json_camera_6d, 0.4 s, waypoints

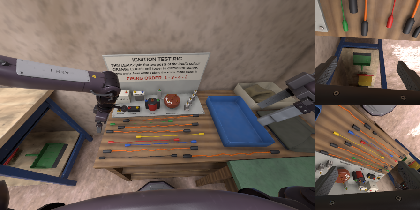R 318 19 314, -45 54 72, -65 35 -67, 110. L -299 88 577, -42 61 67, 1 74 -67, 110. Base. Head -3 48. Camera 646, 0 -67 -75
{"right": {"position": [0.318, 0.019, 0.314], "rotation": [0.614, 0.766, -0.192, -0.651, 0.354, -0.671], "gripper": 0.110}, "left": {"position": [-0.299, 0.088, 0.577], "rotation": [0.907, 0.275, 0.320, 0.010, 0.744, -0.668], "gripper": 0.110}, "base": [0.000, 0.000, 0.000], "head": [-0.058, 0.839]}

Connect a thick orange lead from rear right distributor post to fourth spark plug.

{"right": {"position": [0.288, 0.023, 0.363], "rotation": [0.730, 0.598, 0.331, -0.199, 0.649, -0.734], "gripper": 0.110}, "left": {"position": [-0.299, 0.088, 0.578], "rotation": [0.909, 0.267, 0.319, 0.014, 0.747, -0.665], "gripper": 0.110}, "base": [0.000, 0.000, 0.000], "head": [-0.059, 0.839]}
